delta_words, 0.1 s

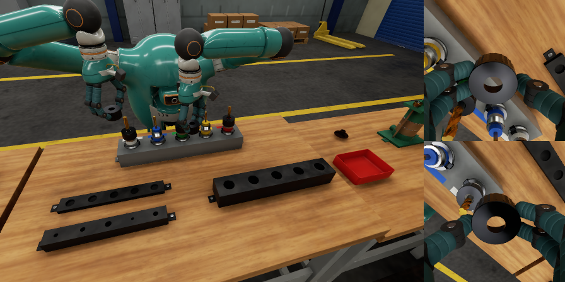R -279 317 523, 0 100 -1, -40 0 -92, 38, tips 0 -27 145, 12 28 146, -12 27 146. L -51 372 538, 0 100 0, -44 0 -90, 37, tips 0 28 145, 12 -27 146, -12 -27 146. Base. Camera 549, 2 63 78, 100 -3 0

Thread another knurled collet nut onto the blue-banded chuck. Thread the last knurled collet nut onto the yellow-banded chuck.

R right 30 up 37 away 23 ccw 8 close 15t500530488i500476493m500476492 L right 6 up 27 away 20 ccw 6 close 15t500471488i500524492m500524492 B500500500
